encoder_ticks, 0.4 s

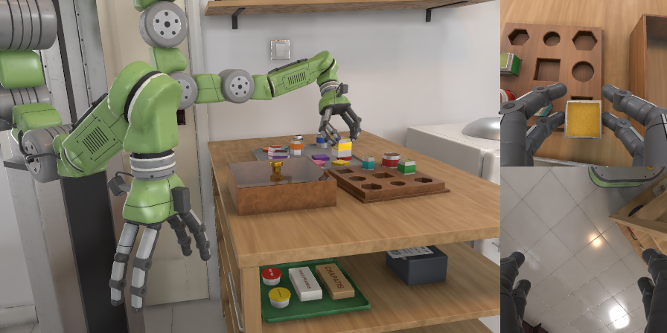R joints 10 -22 71 68 109 160 8, 452 -266 927, 0 0 -100, -1 100 0, 126, tips 18 -74 147, 18 74 147, -18 74 147, -18 -74 147. L joints 53 7 71 27 87 -135 52, 480 493 977, 40 -41 -82, -71 -70 0, 38, tips 18 27 147, 18 -27 146, -18 -28 147, -18 28 147. Torso joints 725. Base. Camera 830 -648 1226, -49 83 -27, 87 50 -4
2167,1798,2857,2822,3290,3869,2142,126,18,-74,147,18,74,147,-18,74,147,-18,-74,147,2654,2123,2858,2350,3036,509,2639,38,18,27,147,18,-27,146,-18,-28,147,-18,28,147,725,0,0,2048

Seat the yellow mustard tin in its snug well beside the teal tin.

2167,1797,2858,2822,3290,3869,2142,126,18,-74,147,18,74,147,-18,74,147,-18,-74,147,2632,2140,2839,2346,3026,521,2631,37,18,27,147,18,-26,146,-18,-22,145,-18,21,145,725,0,0,2048
